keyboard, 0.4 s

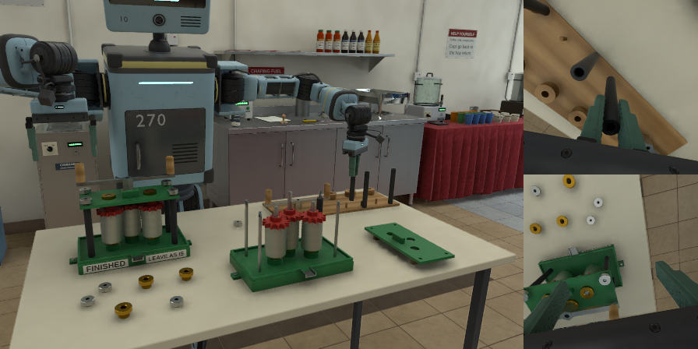R -444 213 931, 0 100 0, -92 0 -39, 110. L 338 392 1460, 0 100 0, -60 0 -80, 17. Base. Camera 540, 0 27 96, 100 -1 0

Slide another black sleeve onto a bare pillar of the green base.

L> a47 r47 s55 e2 x17
